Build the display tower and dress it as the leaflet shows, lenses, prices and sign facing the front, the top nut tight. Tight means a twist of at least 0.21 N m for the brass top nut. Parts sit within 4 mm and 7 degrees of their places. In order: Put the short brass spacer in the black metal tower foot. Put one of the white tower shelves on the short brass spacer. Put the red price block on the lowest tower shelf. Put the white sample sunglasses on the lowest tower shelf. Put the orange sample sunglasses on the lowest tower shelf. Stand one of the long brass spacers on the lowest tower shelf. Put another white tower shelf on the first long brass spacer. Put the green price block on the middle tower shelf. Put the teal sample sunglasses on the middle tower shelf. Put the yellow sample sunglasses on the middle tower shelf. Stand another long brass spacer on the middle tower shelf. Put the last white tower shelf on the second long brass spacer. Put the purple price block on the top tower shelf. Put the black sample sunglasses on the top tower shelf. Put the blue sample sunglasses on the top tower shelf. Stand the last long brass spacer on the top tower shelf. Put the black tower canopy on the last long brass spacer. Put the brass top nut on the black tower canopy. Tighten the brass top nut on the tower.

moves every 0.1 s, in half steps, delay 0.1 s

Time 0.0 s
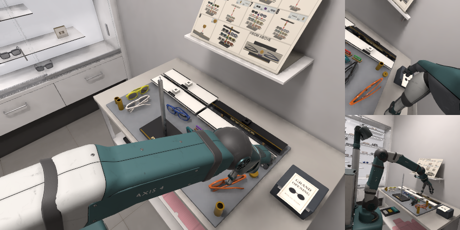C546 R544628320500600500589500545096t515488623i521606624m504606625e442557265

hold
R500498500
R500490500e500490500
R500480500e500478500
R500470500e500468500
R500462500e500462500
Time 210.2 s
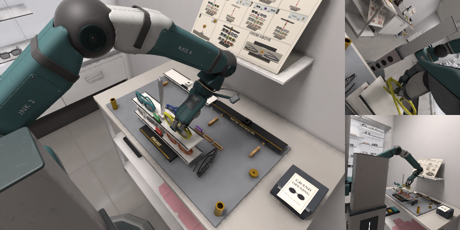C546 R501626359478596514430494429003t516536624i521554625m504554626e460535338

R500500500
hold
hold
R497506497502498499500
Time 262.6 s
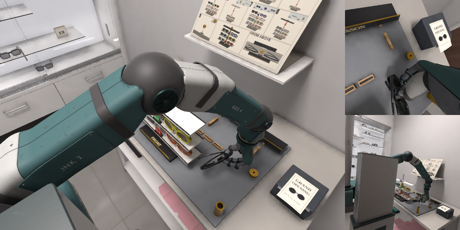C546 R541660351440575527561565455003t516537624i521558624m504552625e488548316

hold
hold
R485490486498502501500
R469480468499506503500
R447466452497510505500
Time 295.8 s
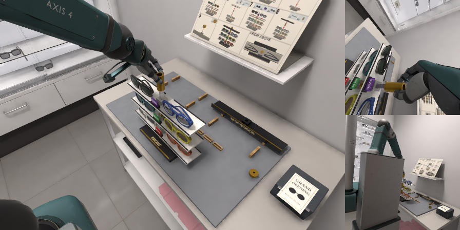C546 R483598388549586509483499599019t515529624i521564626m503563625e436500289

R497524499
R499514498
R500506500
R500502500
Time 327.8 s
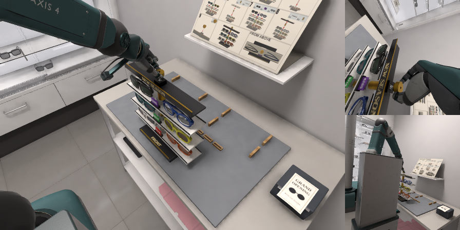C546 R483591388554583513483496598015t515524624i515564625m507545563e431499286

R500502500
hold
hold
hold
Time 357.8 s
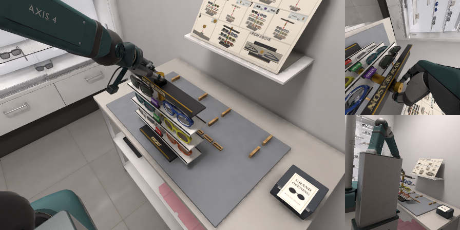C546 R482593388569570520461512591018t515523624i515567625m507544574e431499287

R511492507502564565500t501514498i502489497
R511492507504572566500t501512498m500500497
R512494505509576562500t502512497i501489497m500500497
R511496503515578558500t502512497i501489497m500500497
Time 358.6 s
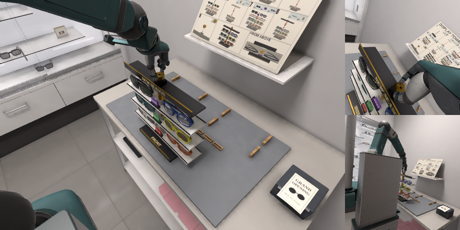C546 R483593389495600504556500583014t514526624i516565625m507544568e435500291

R506502487541574543500
R504504486550572543500m500500497
R501506485553566542500t503509498i501491498
R502506487548552533500t500503499i500497499m500500501
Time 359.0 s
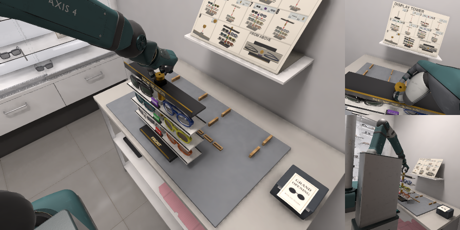C546 R484593388476587543591505541014t514526624i516566625m507544564e433499287

R501506489537536524500t500498500i500501500
R500504494521518512500t499497500i500503500
Rt500495500i500503500
hold
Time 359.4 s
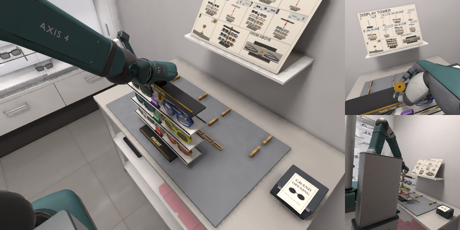C546 R484593387478566571598514517017t514524624i515568625m507544565e432499286

Rt500498500i500502500m500500501
R500498500497498499500t501499500i500502500m500499505
R499496503485488492500i500502500m500500506
R500496506471474482500t501500501i500502500m499500506
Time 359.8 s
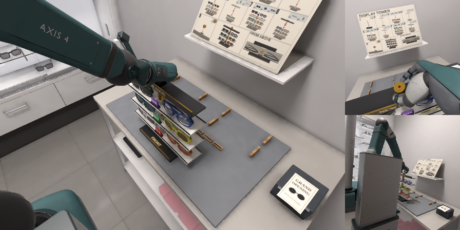C546 R484593387478567571598514517021t514521624i515571625m507544567e432499285

R499494511457456472500m499500504
R500494513448440462500
R498494513449430458500m500500502
R495496512455428458500
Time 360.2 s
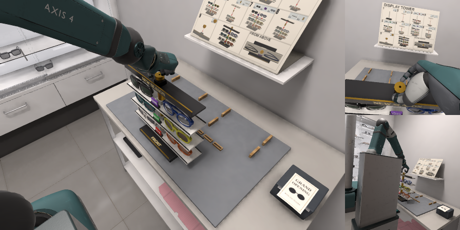C546 R484593388477588541590504544022t515521625i516573625m506543573e433499287

R493496511461424456500
R490498507466422454500
R487500506474422452500
R486502502479420448500
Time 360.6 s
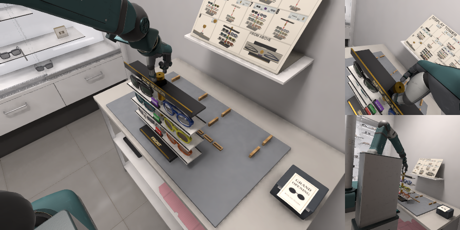C546 R484592388497600503553500585022t515521625i516573625m506543574e435500292

R487502500482422445500
R487504498487424441500t500506500i499496500
R488506495494426435500
R487506494498430434500t500506500i500495500
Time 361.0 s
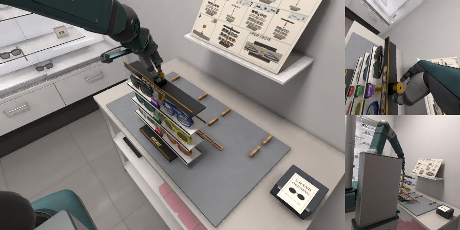C546 R483593388538592499497502600021t515522625i515573625m506543574e433500290

R489506493501446443500t500500499i500495500
R494506496502464460500i500495500
R500500500499494492500t500504499i500498500
R503496503498522526500t501510498i501495498m500500498
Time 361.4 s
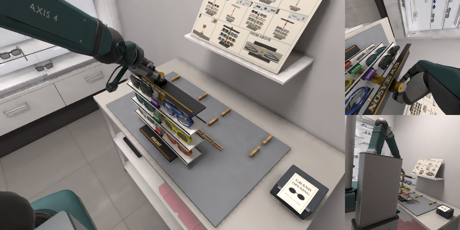C546 R482593388569569520461513591016t515524624i515567626m506543574e431499287

R506494506499546551500t501515497i502490497m500500497
R509494510501562563500t502515497i502488497m500500497
R511494507504572566500i501489497m500500497
R512494505508578563500m500500497
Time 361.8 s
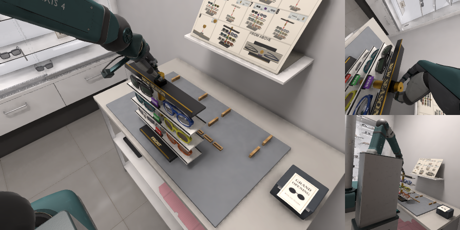C546 R483593388547588503486504599013t514526624i516566625m506544572e432500289

R511496503515578558500i501490497m500500497
R513498500520580555500m500500497
R511498496527580550500
R511500494532578546500m500500497
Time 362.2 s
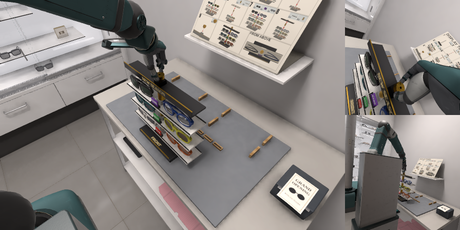C546 R483593388504600498543500590013t514527624i516566625m506544568e435501292

R508502491537576545500
R507502489543576543500t504514496m500500497
R505504488550572543500
R504506486553566540500t504510498i501492498
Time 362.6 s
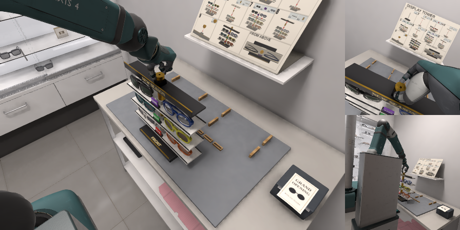C546 R484593388478592532585502552013t513527624i516566625m506544565e434500288

R502506487546552533500t501503500i500497500m500500501
R501506491535536524500t499499500i500501500
R501504496521518512500t499497500i500503500
R501502497508506504500t500495500i500504500
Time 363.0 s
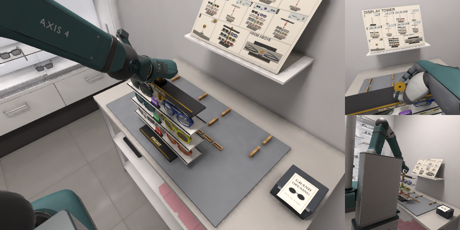C546 R484593388477569569597513519015t514526625i516568625m506544565e432499286

Rt501494500i500506500m500500504
Rt501496500i499503500m500500506
R500500500497498499500t501498500m500500506
R499498503485488492500m500500505
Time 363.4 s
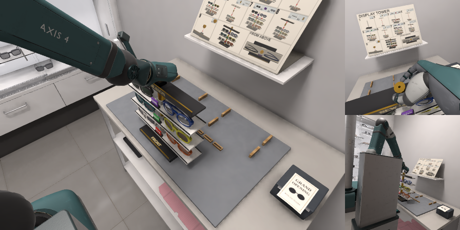C546 R484593387478566572598514517023t514520624i515573625m506543568e432499286

R500496506471474482500t501500500
R501494510457456470500m500500502
R500494513448440462500
R496494514449432460500m500500501
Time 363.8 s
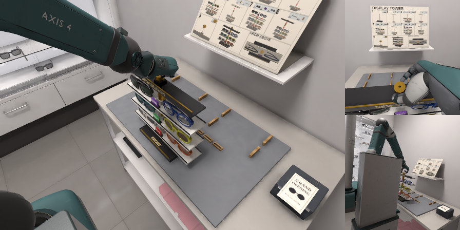C546 R484593388476582552594507533023t515520624i515573625m506543573e433499286

R494494513455426458500
R492496509461424456500
R492500507466422454500
R489500506473420450500
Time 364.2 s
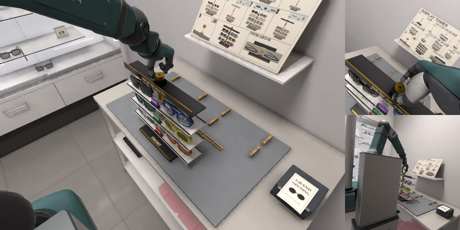C546 R484593388489599510565500576023t515520624i515573625m506543574e435500291

R487500504479420448500
R485502500484422444500
R487504498487424441500t500505500i500495500
R488506495492426437500
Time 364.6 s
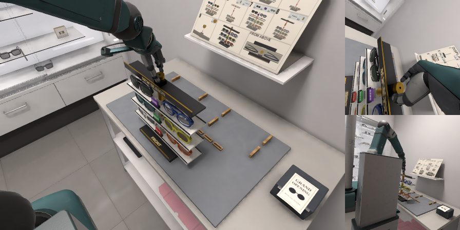C546 R483593389528596496511501599023t515520624i515573625m506543574e434500291

R487508494498432434500t500505500i500495500
R489506493501446443500t500501500i500495500
R494504496502464460500i500499500
R500502500499494492500t500505499i501496499
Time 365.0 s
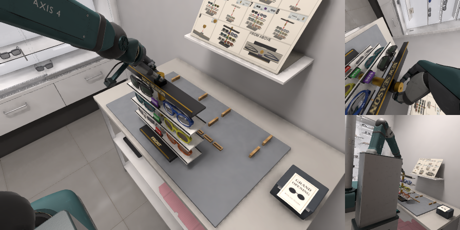C546 R482593388565574516465510593016t515524625i515568625m506543574e431499287

R503498503498522526500t501510498i502492498m500500497
R506494506499546551500t501513497i502488497
R509492508501562563500i501489497m500500497
R511492507504572566500t502514497i501489497m500500497
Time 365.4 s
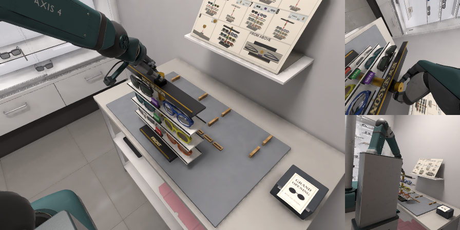C546 R482593388557582509474507596014t514525624i516566625m506543572e432499288

R512494505509576562500m500500497
R513496502515578558500m500500497
R512496498520580555500t504513497m500500497
R511498496527580550500
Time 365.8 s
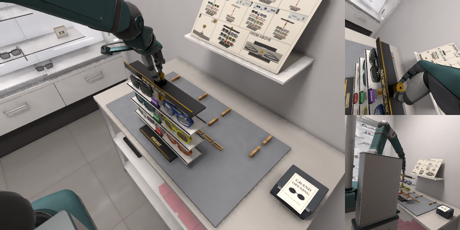C546 R483593389514599496529500596013t514526624i516565625m507543568e435501292

R510500493532578546500m500500497
R508500491537576545500
R505502490541574543500
R504504486550572543500i501489497m500501498
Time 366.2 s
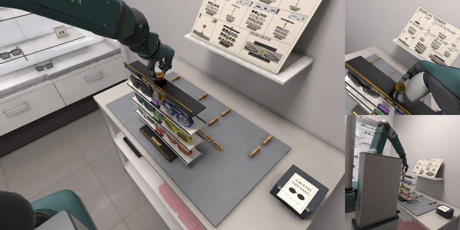C546 R484593388482596521577501564013t514526624i516565625m507543565e434500290

R502506487553566540500t503510498i501492498m500501499
R500506487548552533500t501503499i500497499
R501506489537536524500t500499500i500501500m500499501
R500504494521518512500t500496500i500502500
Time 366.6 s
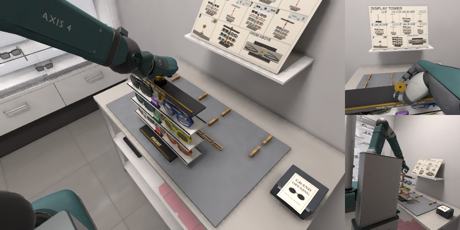C546 R484593388476574563597511523014t514526624i516567625m507544563e432499286

R501500497508506504500t500495500i500504500
hold
R499500498t500497500m500500501
R500500500497498499500t501499500i500502500m500500505
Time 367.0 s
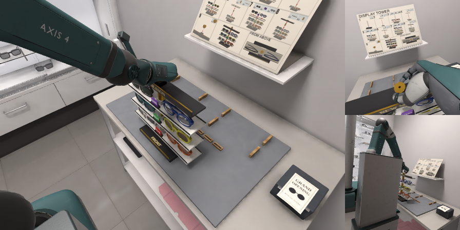C546 R484593387478566572598514517020t514521624i516570625m507543564e432499286

R499498503485488492500m500500506
R500496506471474482500m500500506
R499494511457456470500i499501500m500500505
R500494513448440462500
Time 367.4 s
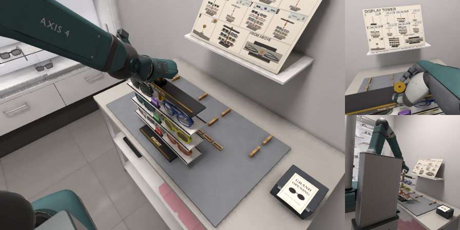C546 R484593388476575562596510524022t515521624i516572625m507543570e432499286

R498494513449432458500m500501502
R495496512455426458500
R490496509461424456500
R490498507466422454500m500500501
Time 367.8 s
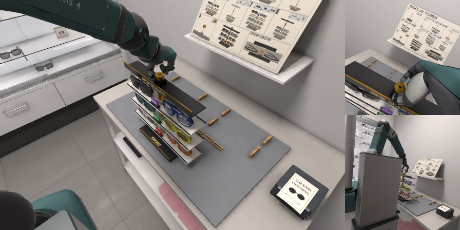C546 R484593388483597518575500566023t515520624i515573625m507544573e435500290

R489500506474422452500
R489502504479422448500
R487502500482422445500
R485504499487422441500t500505500i500496500
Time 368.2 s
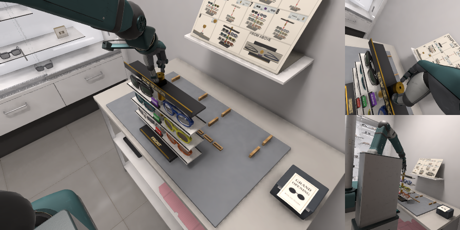C546 R483593389516599496526500597023t515520624i515573625m507543574e435500292

R486506496494424435500
R489506493498430434500i500495500
R491506492501446443500t500499500i500495500
R494506496502464460500t500498500
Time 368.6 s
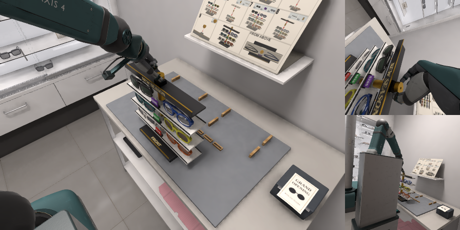C546 R483593388559580511472508596017t515524624i515569625m507543574e432499288

R498502501499494492500t500502500i500499500
R503496503498522526500t501508499i501495499m500500498
R508494506499546551500t501513497i502490497m500500497
R509492508502564565500t501514497i502488497m500500497
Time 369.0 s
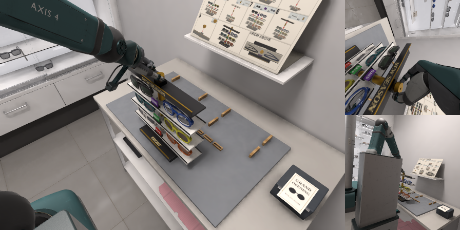C546 R482593388564575515466510593016t515524624i515567625m507543574e431499287

R511494507504572566500i501488497m500500497
R512494505509576562500m500500497
R511496501515578558500t503513497m500500497
R512496498520580555500m500500497
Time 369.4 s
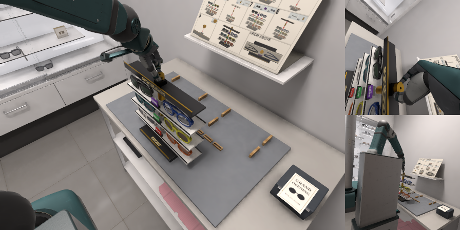C546 R483593389525597496514501599014t514526624i515565625m507544570e434500292

R511498496525580551500
R510500493530578547500m500500497
R507500489537576543500
R506502487543574543500m500500497
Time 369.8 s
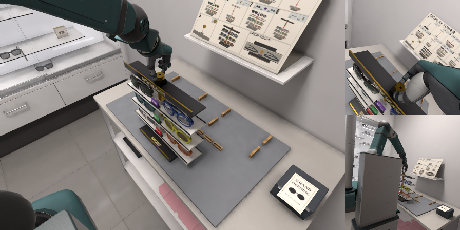C546 R484593388487599511567501574013t514526624i515566625m507544567e435500291

R504504486550572543500
R502506487553566542500t503509498i502491498
R500506487548552533500t501503499i501497499m500500501
R501506489537536524500t500499500i500501500
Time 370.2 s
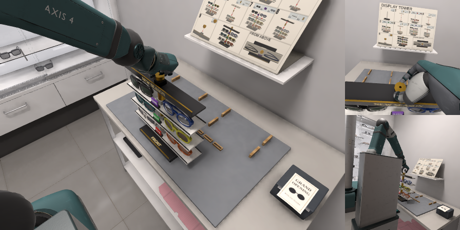C546 R484593388476580555595508531013t514526624i515566625m507544564e433499286

R500504494521518512500t500497500i499503500
Rt500495500i499504500
Rt501494500i500506500m500500504
Rt501497500m500500506
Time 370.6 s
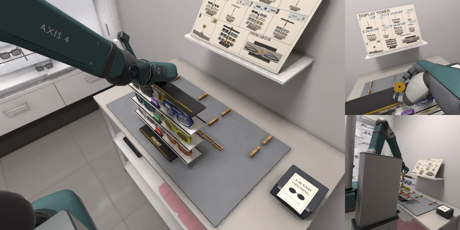C546 R484593387478566572598514517018t514523624i515570625m507544565e432499286

R500498500497498499500i500502500m499500506
R501498504485488492500m499500505
R500496506471474482500
R499494511457456472500m500500502
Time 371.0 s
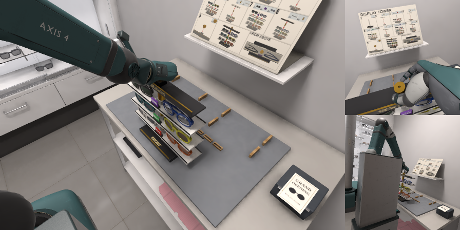C546 R484593387477570568597513520023t514520624i515574625m506543572e432499286

R500494513448440462500
R498494513449432458500m500500501
R495496512455426458500
R490496509461424456500
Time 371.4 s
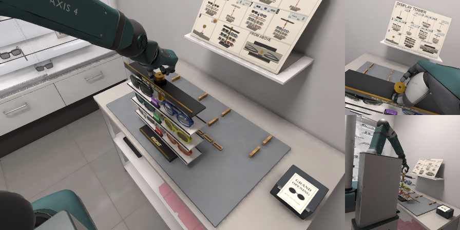C546 R484593388479593529584502555023t515520624i515574625m506543573e434500289

R490498507466422454500
R489500506474422452500
R487502504479420448500
R487502500484422444500
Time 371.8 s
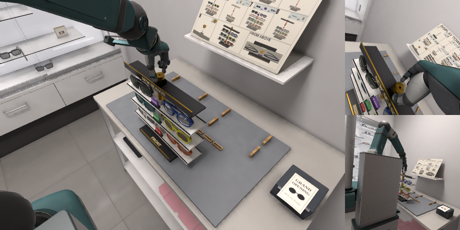C546 R484593389506600498540499592023t515520624i515574625m506543574e435501292

R487504498487424441500t500504500i500494500
R488506495492426435500
R487508494498430434500i500494500
R489506493500446441500t500503501i500494500
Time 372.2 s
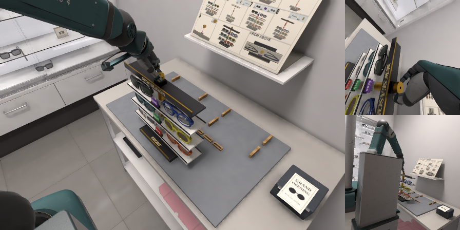C546 R483593388549587504484505599019t515523624i515570626m506543574e433500289

R494504496502464460500t500500501
R500500500500494494500t501503500i501495499
R503498503498522526500t501508498i501491497m500500498
R508494506499546551500t501513496i502487496m500500497
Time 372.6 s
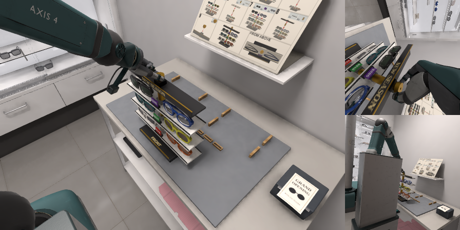C546 R482593388568570519461512591016t515524625i515566626m506543574e431499287

R509492508501562563500m500500497
R510492505504572566500t502514497i502487497m500500497
R511494503509576562500m500500497
R511496501515578558500m500500497
